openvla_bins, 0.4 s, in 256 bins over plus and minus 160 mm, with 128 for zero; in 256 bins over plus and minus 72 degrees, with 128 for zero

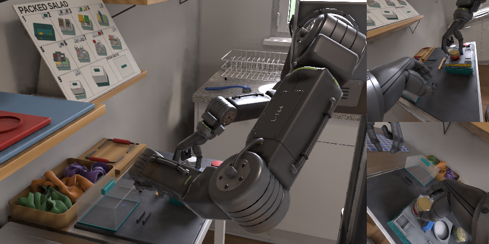R 12 142 1184, -2 99 12, -100 -2 4, 32, tips 12 14 105, 20 59 105, 5 59 106, -9 35 47, -18 35 43. L -63 174 1018, 22 74 64, 43 51 -74, 20, tips 12 -23 105, 20 -55 105, 5 -56 105, -8 -34 55, -18 -33 49. Base. Camera 684, 1 -93 -37

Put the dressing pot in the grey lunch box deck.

126 133 130 127 128 128 56 128 128 128 128 128 128 128 128 128 128 128 128 128 128 128 128 128 128 128 128 128 63 128 128 128 128 128 128 128 128 128 128 128 128 128 128 128 128 128 128
